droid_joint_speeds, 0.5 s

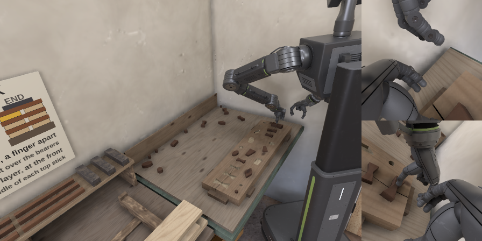R joints -27 11 -39 132 -14 -65 7, 269 -9 155, 4 2 -100, 86 50 4, 50, tips 13 8 104, 20 70 105, 5 71 106, -9 34 56, -18 33 50. L joints 61 41 -121 114 -4 -35 74, 344 59 96, 4 -6 -100, -60 80 -7, 50, tips 12 -8 105, 19 -70 106, 6 -70 105, -9 -34 55, -18 -33 50. Torso joints 905. Base. Camera -843 743 837, 88 -3 -47, -10 -99 -11

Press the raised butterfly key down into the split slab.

[0.01, 0.00, 0.00, -0.01, 0.01, -0.01, 0.00, 0.37, 0.000, 0.000, 0.000, 0.000, 0.000, 0.000, 0.000, 0.000, 0.000, 0.000, 0.000, 0.000, 0.000, 0.000, 0.000, -0.14, -0.04, 0.05, -0.18, -0.10, 0.09, 0.03, 0.39, 0.001, -0.003, -0.001, 0.000, 0.000, 0.000, 0.000, 0.000, 0.000, 0.000, 0.000, 0.000, 0.000, 0.000, 0.000, -0.001, 0.000, 0.000, 0.000]
